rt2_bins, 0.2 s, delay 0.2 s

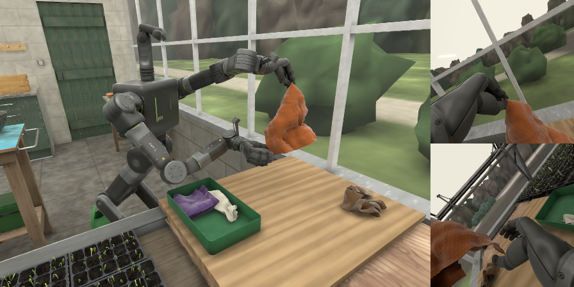R 590 -51 979, 100 5 -5, 5 -100 -1, 50, tips 15 14 124, 21 79 125, 4 79 126, -12 80 122, -27 81 109. L 639 41 1232, 47 40 -79, -34 -75 -57, 0, tips 14 -40 125, 21 -53 126, 3 -50 125, -13 -47 121, -27 -49 109. Base. Camera 752 -989 1379, -37 86 -36, 93 38 -4

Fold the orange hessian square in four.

0 128 128 128 128 128 128 122 128 128 128 128 128 128 128 128 128 128 128 128 128 128 128 128 128 128 128 128 128 255 128 128 128 128 128 128 128 128 128 128 128 128 128 128 128 128 128 128
